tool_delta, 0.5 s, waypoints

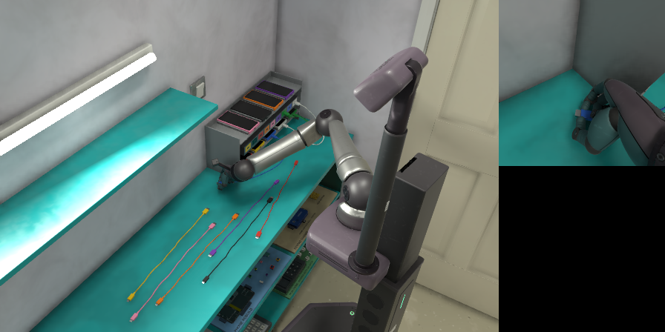R -106 1352 1493, -44 90 1, 3 1 100, 2, tips 18 34 106, 18 60 107, 6 43 67, -9 40 60, -21 40 54. Base. Camera 2165, 1 64 77, 100 -1 0

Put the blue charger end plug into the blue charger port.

R506500486500500500498t500504498i501495498m500501496r499502497l500502497 B500500500
